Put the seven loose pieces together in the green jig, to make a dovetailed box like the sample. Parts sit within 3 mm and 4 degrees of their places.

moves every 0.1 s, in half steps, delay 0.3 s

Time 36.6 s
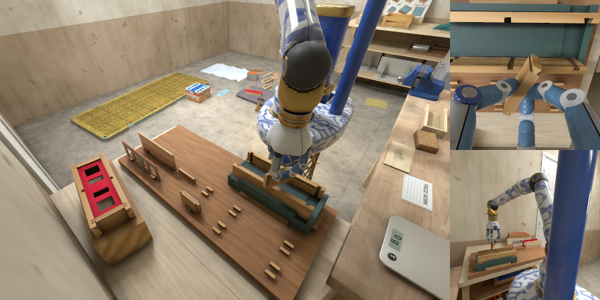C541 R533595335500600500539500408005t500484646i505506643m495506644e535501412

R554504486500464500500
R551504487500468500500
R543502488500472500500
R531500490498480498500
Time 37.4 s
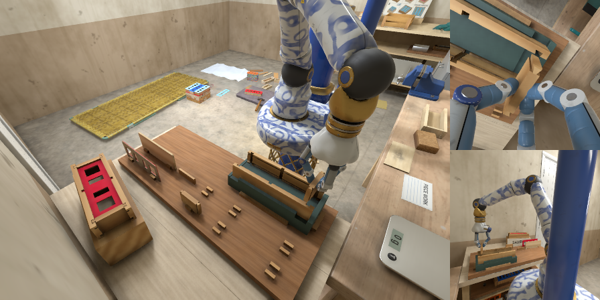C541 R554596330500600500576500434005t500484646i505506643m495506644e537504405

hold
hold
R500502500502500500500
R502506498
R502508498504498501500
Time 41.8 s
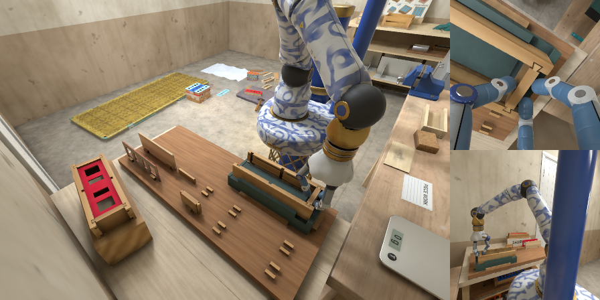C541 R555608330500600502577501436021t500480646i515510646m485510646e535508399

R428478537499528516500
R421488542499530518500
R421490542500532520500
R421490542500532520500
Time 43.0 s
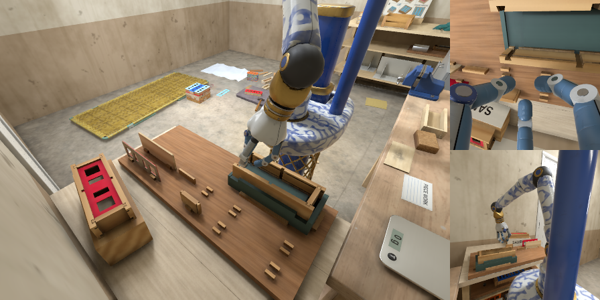C541 R512595350470595507528516405026t500479646i518511647m482511646e541497417

R419508539500532522500
R417510539498532522500
R419510539498532520500
R419512539498530520500
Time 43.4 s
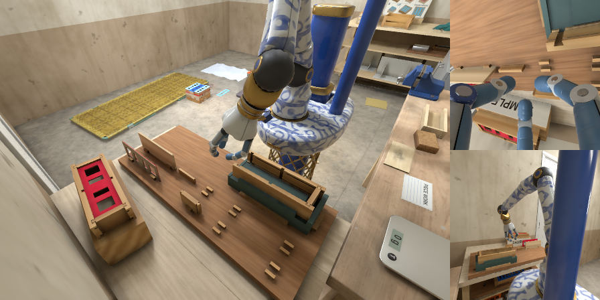C541 R495595358459590515503517402026t500479646i518511647m482511646e539498417

R419516539498530520500
R419516539498532520500
R420514538500532520500
R420514538500532520500e461530480
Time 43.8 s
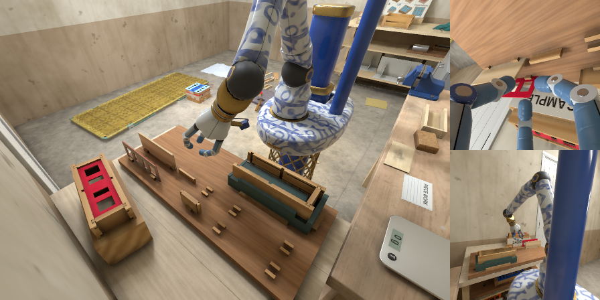C541 R477598367451584524477514404026t500479646i518511647m482511646e535500414

R420516538498530520500e459532482
R426514535499526518500e465530483
R437512529499524516500e470528484
R455508522500518512500
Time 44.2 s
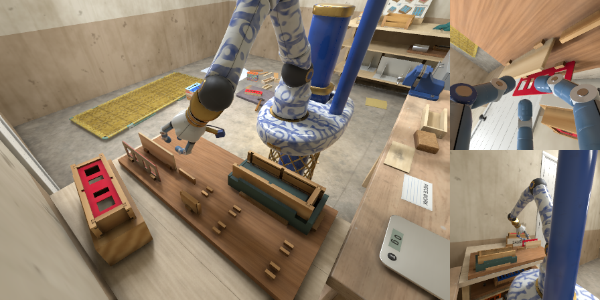C541 R459601375447577536453509412026t500479646i518511647m482511646e527506410

R471506515500510510500
R486502508499504506500
hold
R500500500500500500500
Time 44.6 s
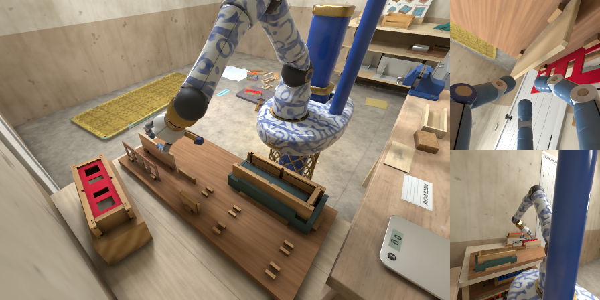C541 R445603382447572545437502422026t500479646i518511647m482511646e520512407

hold
R500502500
R495514503
R493528505498498498500
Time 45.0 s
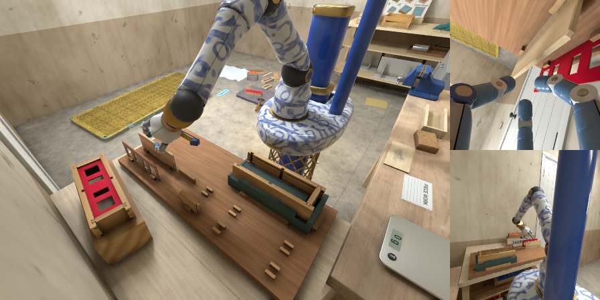C541 R443604382446571546436500423026t500479646i518511647m482511646e520513406

R491536506
R490536508
R490534508
R492532509t500502500i497498500m502499500
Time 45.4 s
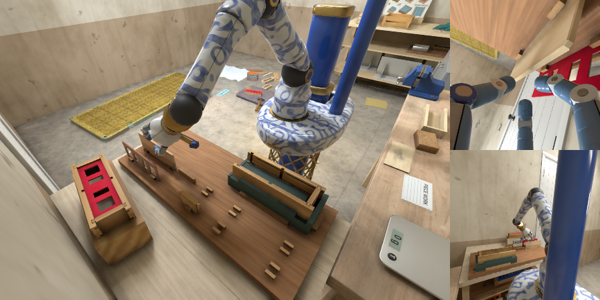C541 R442608383446571545436500423026t500479646i518511647m482511646e519514405

R493528507t500505500i496497500m504497500
R495524505i495497500
R497514504t500505500i495497500m504497500
Rt500505500i495497500m504498500
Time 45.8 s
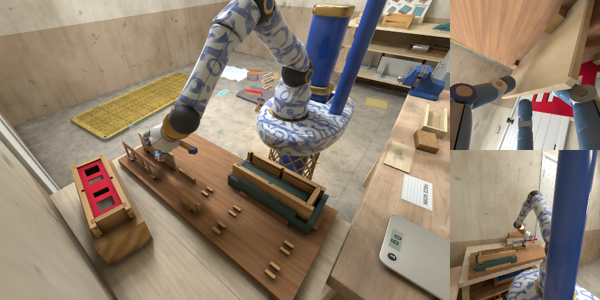C541 R440615385446571545436500423024t500480646i517510647m483510647e516517404

Rt500505500i495497500m504498500
Rt500505500i495497500m504498500
Rt500499500i497498500m505497500
R500500500i500500499
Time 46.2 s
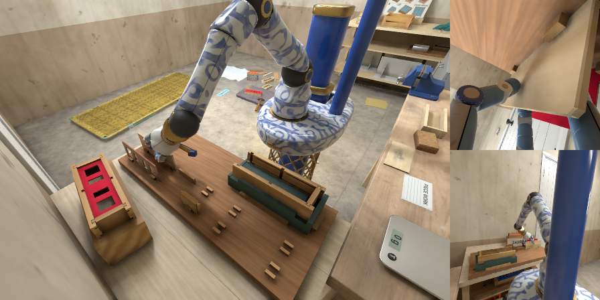C541 R440617385446571545436500423012t500486647i512507647m487507647e515519403

Rt500499499m505496499
Rm505496499
Rt500506498i493495497m507496496
Rt500516492i481489488m517490487
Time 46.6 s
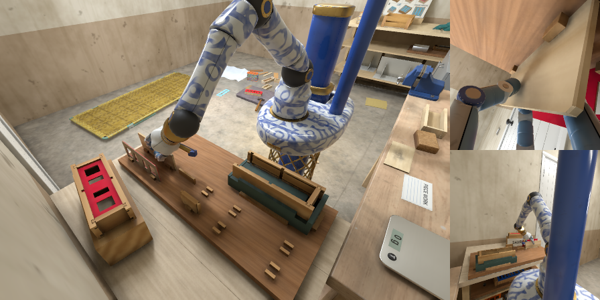C541 R440617385446571545436500423008t500485647i509506647m491506647e515519403

Rt500524486i472483478m526484477
Rt500525485i472483476m527483475
R500496500t500524485
R500480500
R502462500
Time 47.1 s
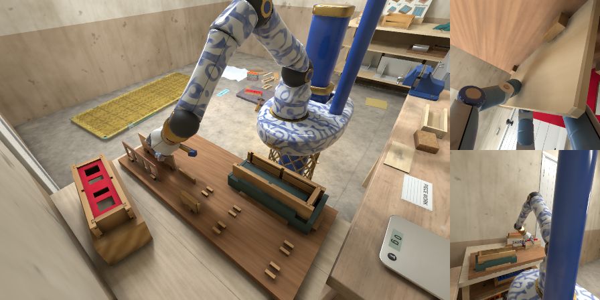C541 R440617385446571545436500423001t500487646i506504645m495504645e515519403

R508442502497506495500
R516432503492512490500
R523444506487520485500
R531464508483526481500
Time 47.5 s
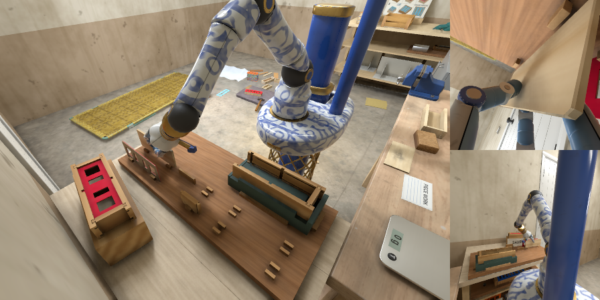C541 R440612385447572545436500423001t500488646i506504645m495504645e516517404

R533476508484528479500
R533478508482528478500
R535478511482530478500
R535480511482528476500
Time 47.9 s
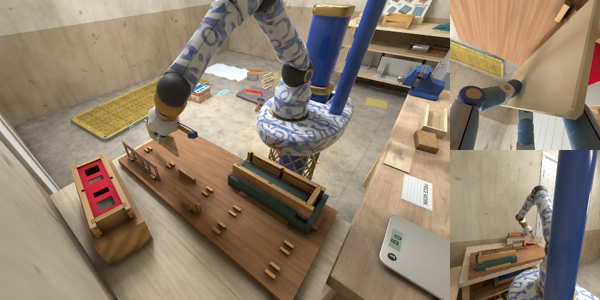C541 R446602387462581544425501434001t500488646i506504645m495504645e518511411

R533482508482528476500e488496530
R531482510482528478500
R531484510482530478500
R531486510482530478500
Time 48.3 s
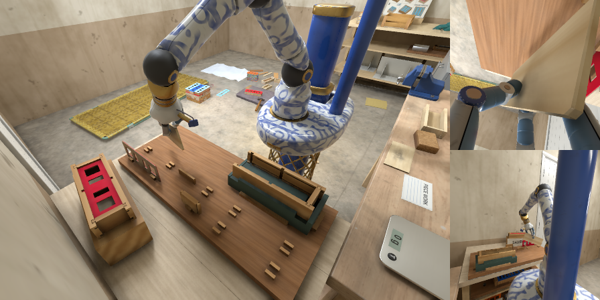C541 R454598388484591538414506449000t500488646i506504645m495504645e518509416

R529486510482528476500
R526486511482528476500
R526490511480528478500
R527492509480530478500
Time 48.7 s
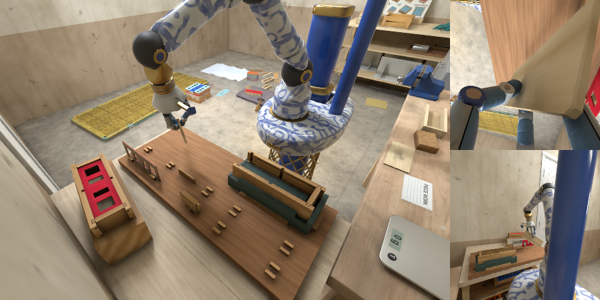C541 R461595390506596527407515467000t500488646i506504645m495504645e516508422

R524494511482528476500
R522496510482528476500
R520498510482528478500
R520498510482530478500
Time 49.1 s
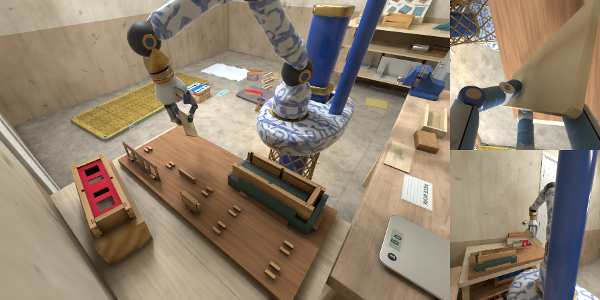C541 R467592392525596511405527484000t500488646i505504645m495504645e515507428

R520500510482528478500
R518504512480528478500
R516506511480528478500
R515508509482528478500
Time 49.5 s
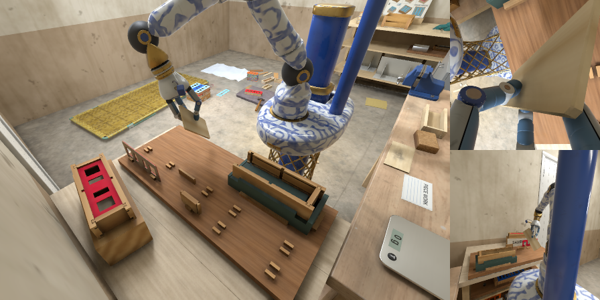C541 R472592393541591492409541499000t500488646i505504645m495504645e514506434

R513510509482528478500
R512512510482528478500
R510512510482528478500
R511514508482528478500
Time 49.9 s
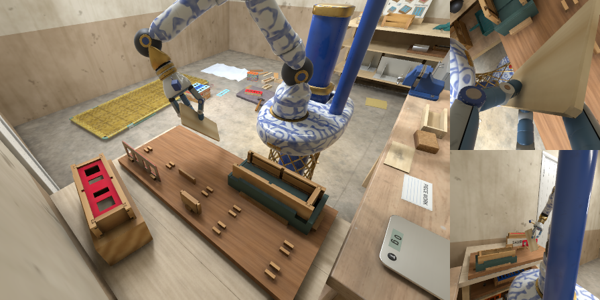C541 R476593395551581471417555510000t500488646i505504645m495504645e512507440

R511518508480528478500
R508520510480528478500
R507520507481528480500e484518540
R507522505481526480500
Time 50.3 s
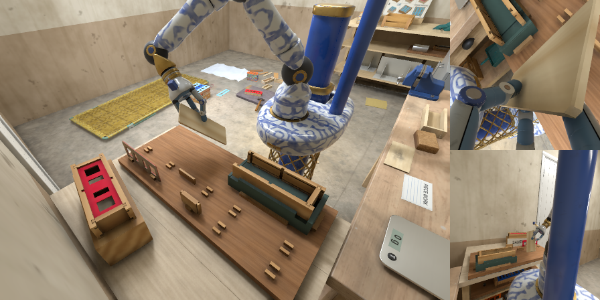C541 R478596396554567450431570518000t500488646i505504645m495504645e510509446

R507524505481526480500
R509526504482528478500
R510528502482528478500
R510528500481528480500
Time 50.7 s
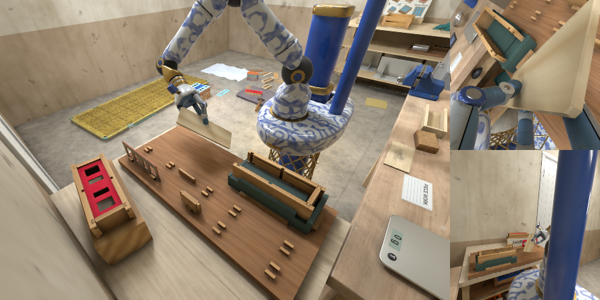C541 R479600397552551431447582520000t500488646i505504645m495504645e506513454

R513530496481528480500
R515530495484528479500
R516532493482528478500
R516532491481528480500
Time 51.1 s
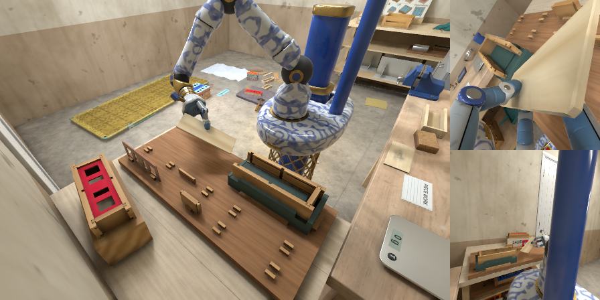C541 R481605397542533416465592518000t500488646i505504645m495504645e502518461

R521534488481528480500
R523532486483526481500
R521530486485524481500
R519526485487522483500
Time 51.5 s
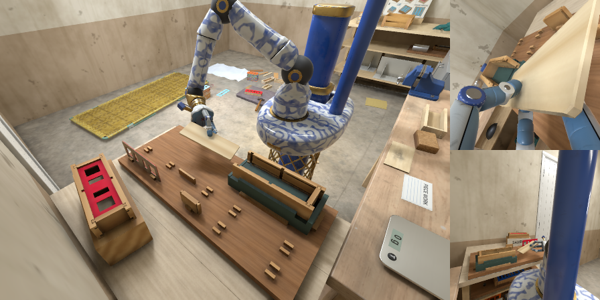C541 R484612394527515405483598511000t500488646i505504645m495504645e498527468

R516518489490516488500
R511512494493510493500
R505506497
R500502498500502500500
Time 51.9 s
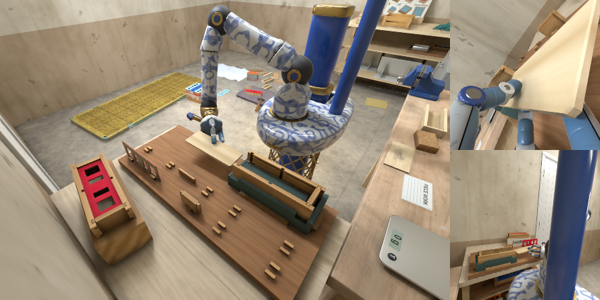C541 R489618391512502401498600502000t500488646i505504645m495504645e494537475

hold
R500498500500500500500
hold
R502502498
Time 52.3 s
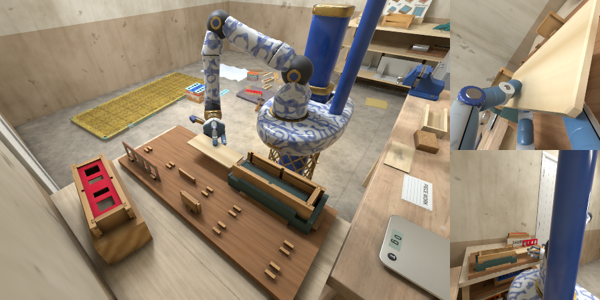C541 R489619391509500400500600500000t500488646i505504645m495504645e493541477

R505504497
R505504495498500500500
R505504495
R505504497498500498500
R505504497
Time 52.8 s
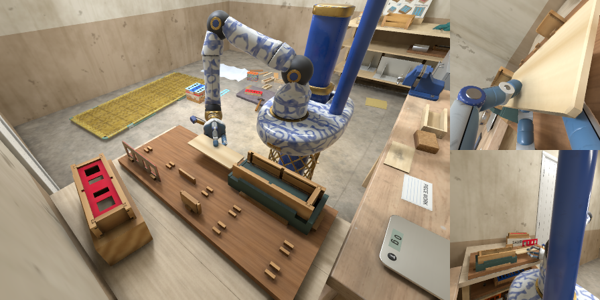C541 R490619390509500400500600500000t500488646i505504645m495504645e493541477

R507502495
R509500494
R510500492
R508500491
